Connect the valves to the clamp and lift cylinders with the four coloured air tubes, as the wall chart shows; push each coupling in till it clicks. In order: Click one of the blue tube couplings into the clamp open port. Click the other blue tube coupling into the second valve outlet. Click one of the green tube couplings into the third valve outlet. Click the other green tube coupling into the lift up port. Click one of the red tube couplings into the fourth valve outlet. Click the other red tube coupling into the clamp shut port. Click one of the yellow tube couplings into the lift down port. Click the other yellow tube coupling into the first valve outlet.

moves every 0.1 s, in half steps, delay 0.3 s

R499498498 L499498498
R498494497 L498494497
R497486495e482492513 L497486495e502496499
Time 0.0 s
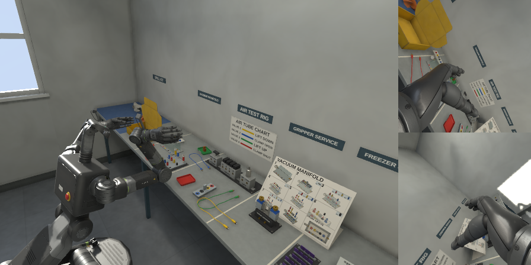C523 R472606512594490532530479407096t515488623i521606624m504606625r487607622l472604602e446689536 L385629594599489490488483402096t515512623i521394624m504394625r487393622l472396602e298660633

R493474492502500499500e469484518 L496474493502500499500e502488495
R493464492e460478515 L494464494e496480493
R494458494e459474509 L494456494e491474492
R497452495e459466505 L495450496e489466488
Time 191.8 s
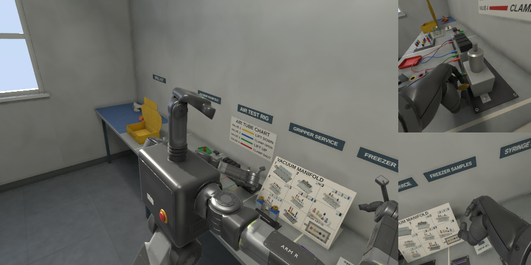C523 R652631410490564577599499513007t517531606i518564608m506543574r490541566l479539559e574611317 L576714543530589534561509422008t513469605i517436608m507455562r490457555l478458551e503652515

L482500492497500502500
L483498491497500502500t501500500i500502499m500501504r500502504l501502502
L486498492t503500501i500503499m500502507l501503503
L490500494498502501500i500503499m500501508r500502507l500502505
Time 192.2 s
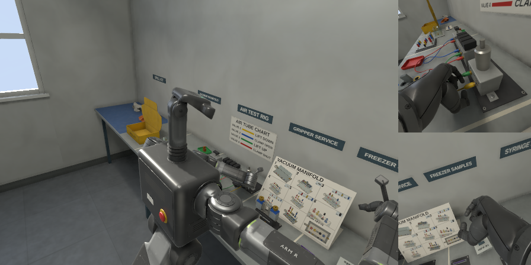C523 R652631410490564577599499513007t517531606i518564608m506543574r490541566l479539559e574611317 L572715542529590532560509421009t513469605i517434609m507455562r490457555l478458551e500653517

L494500497m500500506r500500504l500501504
Lt501500500m500500505r500500504
L497498499t501500500m500500502l501500502
Lm500500502r500500502
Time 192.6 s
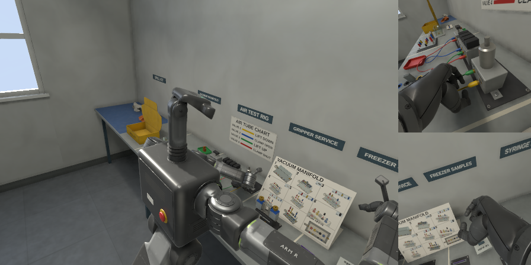C523 R652631410490564577599499513007t517531606i518564608m506543574r490541566l479539559e574611317 L570715540528591531560509420007t516469606i518437608m507457570r490459561l478461555e498654519

Lr500500502l501500502
hold
Li500501499r500501501
L498498501t501496501i501506500r500501501l500500501
L501498502500498500500
Lt500496500i500505500
Li501506500
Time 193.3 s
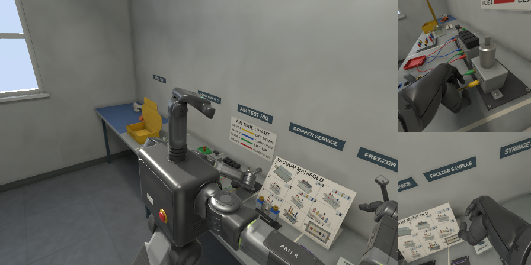C523 R652631410490564577599499513007t517531606i518564608m506543574r490541566l479539559e574611317 L570715540528591531560508420007t517469606i518437608m507457574r490459565l479461559e498654519

Lt500498500i501506500
Li501505499
Lt500498500i501505498
Lt500497500i501505498
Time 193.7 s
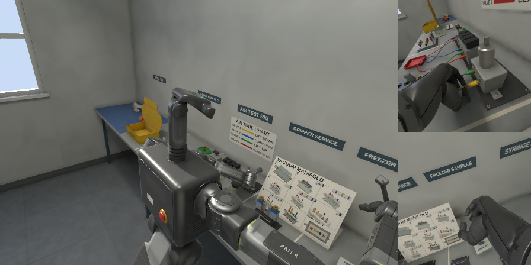C523 R652631410490564577599499513007t517531606i518564608m506543574r490541566l479539559e574611317 L571715540528591531560509421000t518464606i519444608m507457574r490460566l479461560e498654518

Lt500496499
Lt500495499i500502499
Lt501493496i501507495r500500499
L500498500t502482488i503517487m500500497r500500497l500499498
Lt504474479i505524477l501500497
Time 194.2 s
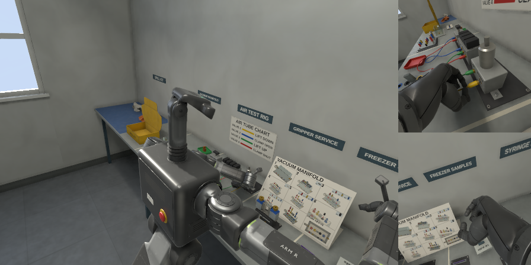C523 R652631410490564577599499513007t517531606i518564608m506543574r490541566l479539559e574611317 L571715540528591531560509421000t518463607i520449609m507456574r490460566l479461560e498654518

Lt504472477i505525475m500500497r500500497l501500497
Lm500500497r500500497l501500497
Lm500500497r500500497
Lm500500497r500500497l500500498
